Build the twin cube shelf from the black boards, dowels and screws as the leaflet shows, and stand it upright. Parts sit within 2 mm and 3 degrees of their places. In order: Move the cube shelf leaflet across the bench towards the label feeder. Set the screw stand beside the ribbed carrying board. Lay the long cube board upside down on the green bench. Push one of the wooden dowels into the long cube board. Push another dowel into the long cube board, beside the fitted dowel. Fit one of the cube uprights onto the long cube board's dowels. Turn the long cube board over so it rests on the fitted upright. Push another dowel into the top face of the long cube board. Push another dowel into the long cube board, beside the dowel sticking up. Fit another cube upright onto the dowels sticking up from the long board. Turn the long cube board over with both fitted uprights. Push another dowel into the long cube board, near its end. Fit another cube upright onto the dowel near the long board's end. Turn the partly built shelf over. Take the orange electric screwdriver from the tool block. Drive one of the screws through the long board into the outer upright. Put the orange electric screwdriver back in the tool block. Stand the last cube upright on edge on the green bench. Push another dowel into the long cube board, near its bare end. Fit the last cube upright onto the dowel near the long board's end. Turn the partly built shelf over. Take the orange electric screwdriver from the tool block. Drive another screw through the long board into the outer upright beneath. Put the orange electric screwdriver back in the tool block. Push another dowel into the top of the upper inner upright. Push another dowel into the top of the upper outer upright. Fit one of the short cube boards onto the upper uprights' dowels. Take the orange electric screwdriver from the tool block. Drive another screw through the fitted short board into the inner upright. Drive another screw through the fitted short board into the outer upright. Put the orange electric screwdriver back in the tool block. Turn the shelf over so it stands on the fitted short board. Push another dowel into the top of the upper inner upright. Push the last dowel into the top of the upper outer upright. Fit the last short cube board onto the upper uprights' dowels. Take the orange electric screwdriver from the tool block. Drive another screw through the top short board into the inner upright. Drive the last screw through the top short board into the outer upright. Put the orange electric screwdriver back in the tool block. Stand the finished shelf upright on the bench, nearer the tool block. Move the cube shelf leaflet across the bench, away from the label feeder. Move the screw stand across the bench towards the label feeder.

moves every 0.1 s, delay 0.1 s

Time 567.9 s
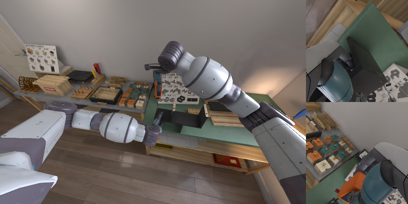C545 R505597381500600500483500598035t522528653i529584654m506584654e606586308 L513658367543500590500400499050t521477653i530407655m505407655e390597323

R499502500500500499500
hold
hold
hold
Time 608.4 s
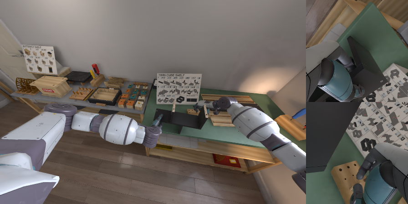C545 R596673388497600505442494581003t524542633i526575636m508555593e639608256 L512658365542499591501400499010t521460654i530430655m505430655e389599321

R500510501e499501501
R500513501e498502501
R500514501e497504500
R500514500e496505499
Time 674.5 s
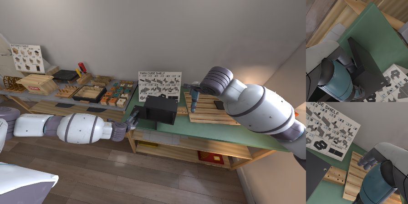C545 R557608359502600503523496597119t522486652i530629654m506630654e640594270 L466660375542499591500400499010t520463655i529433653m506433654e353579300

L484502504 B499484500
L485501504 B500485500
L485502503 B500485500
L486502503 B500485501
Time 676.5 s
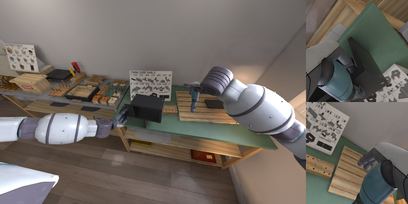C545 R557608359502600503523496597119t522486652i530629654m506630654e640594270 L444660379543500590500400499010t520464655i529434653m506433654e342571287

hold
L500502500
hold
hold
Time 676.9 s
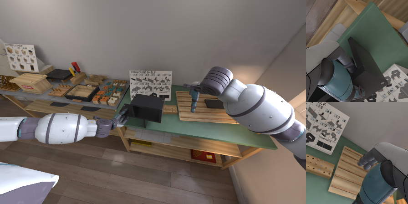C545 R557608359502600503523496597119t522486652i530629654m506630654e640594270 L444660379543500590500400499010t520464655i529434653m506433654e342571287

L500500500500500500500
Rt500506501i500496501m500498500
R505500501t500510501i500492501m500495500
R512501500500499500500t500512501i500490501m500492500
R525502500500498500500t499511500i500490500m500490500
R535503500500497500500t499511500i500490500m500489500
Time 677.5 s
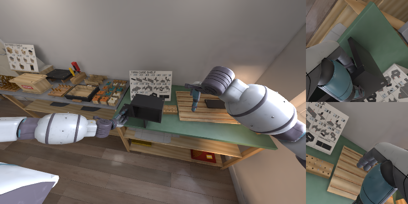C545 R561608359502600503522496598105t522497653i530620655m506624654e644593266 L444660379543499590500400499010t520464655i529434653m506433654e342571287

R546503501500497500500t499511500i500490500m500489500
R552504501500496501500t500511500i500489500m500489500
R555504501500496501500i500489500m500489500e527478457
R555504500500496500500t500505500i500496500m500489500e524476459
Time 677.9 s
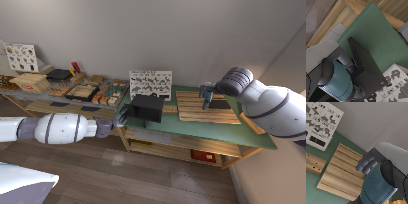C545 R577609360502600503517496598081t521509653i530608655m506612654e651589254 L444660379543499590500400499010t520463655i529433653m506433654e342571287

R555503501500496500500t500504500i500496500m500495500
R555504500500496501500t500499500i501500500m499500500
R555505500500496501500t501508500i500493500m500499500
R555504500500496500500t500500501i500499500m500499500
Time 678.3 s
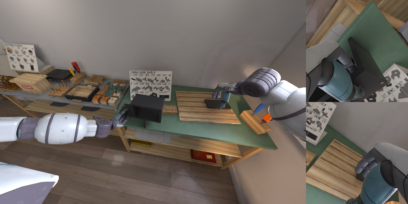C545 R599611360502600503511497599069t521514653i530602655m506603654e660580238 L444660379543499590500400499010t520463655i529433653m506433654e342571287

R555504501500496500500t500506500i500496500m500497500
R555504501500497500500t500498500i500502500
R555504501500497500500
R555503501500496500500
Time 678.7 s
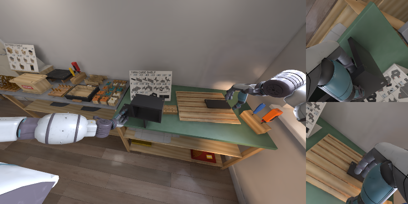C545 R624613360501600503505497600063t522517653i530599655m506601654e665571225 L444660379543499590500400499010t520463655i529433653m506433654e342571287

R555504501500496500500
R555504501500496500500
R554504501500496500500e503489492
R555503501500496500500
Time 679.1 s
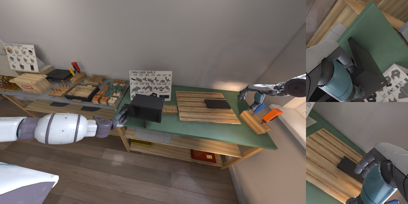C545 R647614360501600502499498600065t522516653i530601655m506601654e666566220 L444660379543500590500400499010t520463655i529433653m506433654e342571287

R555504501500496500500
R554504501500496500500
R554504501500497500500
R554504501500497500500
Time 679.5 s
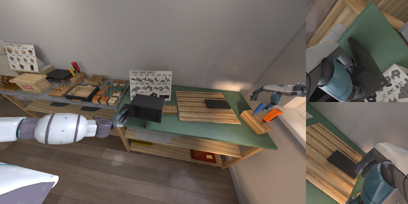C545 R670615361500600502493498600065t522515653i530601655m506601654e666566221 L444659379543500590500400499010t520463655i529433653m506433654e342571287

R554504501500496500500
R554503501499496499500
R553505501499496499500
R551506501500496499500
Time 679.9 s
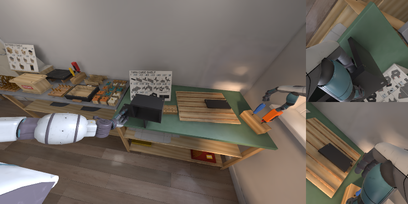C545 R689616361500600502488498599065t522515653i530601655m506601654e665569226 L444659379543500590500400499010t520463655i529433653m506433654e342571287

R543509500500497499500
R533512500499498499500
R520514501
R510513501
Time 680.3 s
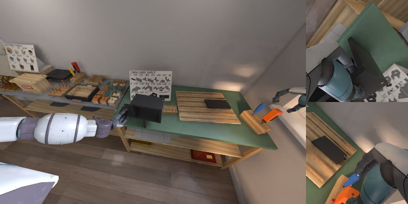C545 R707620361499600502483498599065t522515653i530601655m506601654e662573236 L444659379543500590500400499010t520463655i529433653m506433654e342571287

R503510500500500499500
R501505500
hold
hold
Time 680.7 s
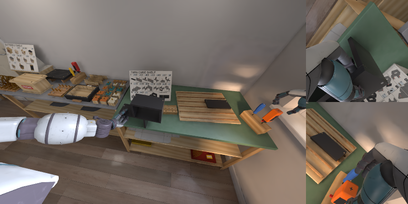C545 R710624361500600502483498599065t522515653i530601655m506601654e661574239 L444659379543499590500400499010t520463655i529433653m506433654e342571287

hold
R499503500
R499507500e501498498
R498513499500501500500e501500497
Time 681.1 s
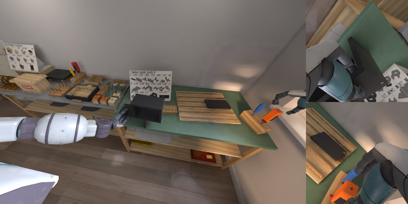C545 R710625361500600502483498599065t522515653i530601655m506601654e661574239 L444660379543499590500400499010t520463655i529433653m506433654e342571287

R499518499
R499523500
R499525500
R500522500
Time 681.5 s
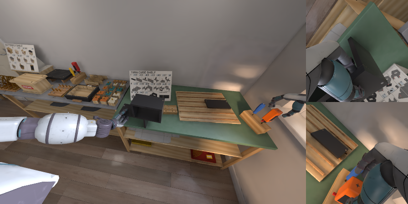C545 R709633361500600502484498599065t522515653i530601655m506601654e661576238 L444660379543499590500400499010t520463655i529433653m506433654e342571287

R500518500
R500511500
R499506500
hold
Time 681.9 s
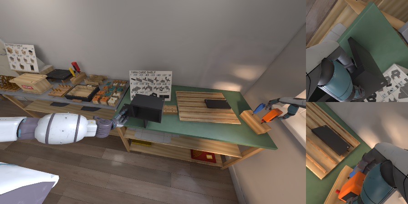C545 R709639361500600502484498599065t522515653i530601655m506601654e660579239 L444660379543500590500400499010t520463655i529433653m506433654e342571287

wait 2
Rt500503500i500497500m500497500
Rt500505500i500495500m500495500
Rm500495500
Rt500504500i500495500m500495500
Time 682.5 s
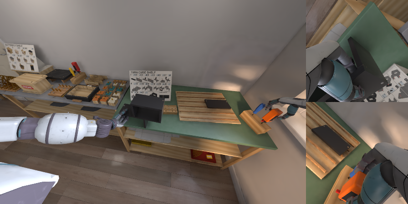C545 R709639361500600502484498599059t522518653i530597655m506598654e660579239 L444660379543499590500400499010t520463655i529433653m506433654e342571287

Rt500504500i500494500m500495500
Ri500494500m500495500
Rt500504500i500494500m500495500
Rt500504500i500494500m500495500
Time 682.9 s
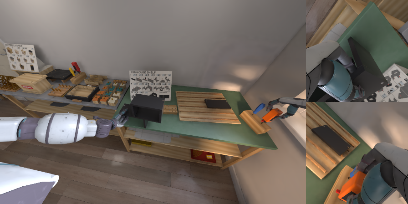C545 R709639361500600502484498599048t522523653i530591655m506592654e660579239 L444660379543499590500400499010t520463655i529433653m506433654e342571287

Rt499504500i500494500m500495500
Rt499504500i500494500m500495500
Rt499500500i500499500m500495500
Rm500495500
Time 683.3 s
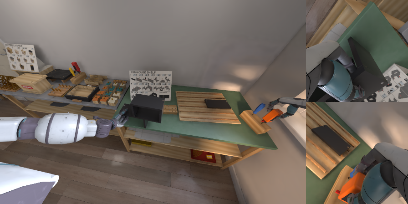C545 R709639361500600502484498599040t521525654i530585655m506585655e660579239 L444660379543499590500400499010t520463655i529433653m506433654e342571287

Rt501508498i500493498m500498499
Rt502526494i500483495m500494497
Rt504540488i500475492m500490496
Rt504543485i499472490m501487495
hold
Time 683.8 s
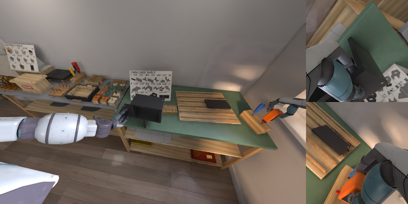C545 R709639361500600502484498599036t521528653i530583654m506584654e660579239 L444660379543499590500400499010t520463655i529433653m506433654e342571287

Rt505541486
Ri500471490
Rm500486495
hold
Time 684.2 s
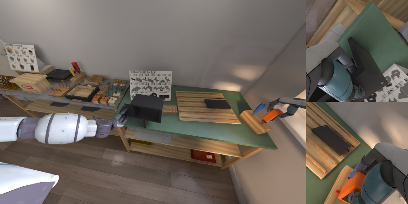C545 R709639361500600502484498599036t521528653i530584655m506584654e660579239 L444660379543499590500400499010t520463655i529433653m506433654e342571287

R500498500
R500496500
R500490501
R500484501
R500478500
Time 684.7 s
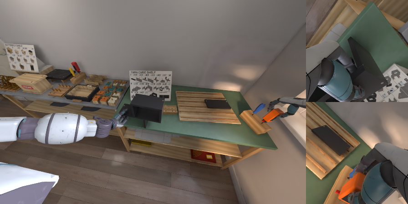C545 R709637361500600502484498599036t521528653i530583655m506584654e660578238 L444660379543500590500400499010t520463655i529433653m506433654e342571287

R500474500
R500471500
R500470500
R500471500
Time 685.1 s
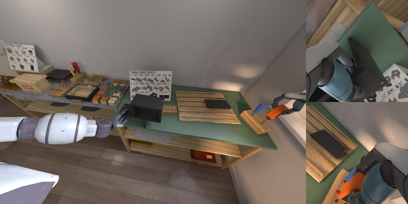C545 R709627361500600502484498599036t521528653i530583655m506584654e661574238 L444660379543499590500400499010t520463655i529433653m506433654e342571287

R500471500
R500475500
R500481500
R499489501
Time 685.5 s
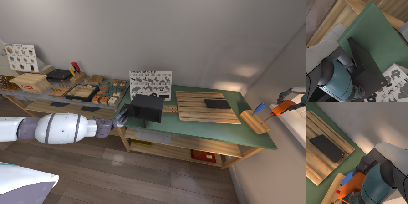C545 R709617361500600502484498599036t521528653i530583655m506584654e662572238 L444660379543499590500400499010t520463655i529433653m506433654e342571287

R499495501
hold
R500499500
Re501496499
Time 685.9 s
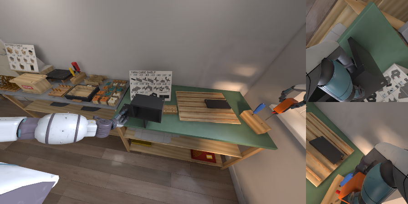C545 R709614361500600502484498599036t521528653i530583655m506584654e662571238 L444660379543500590500400499010t520463655i529433653m506433654e342571287

hold
hold
hold
hold
L501501500 B500501500
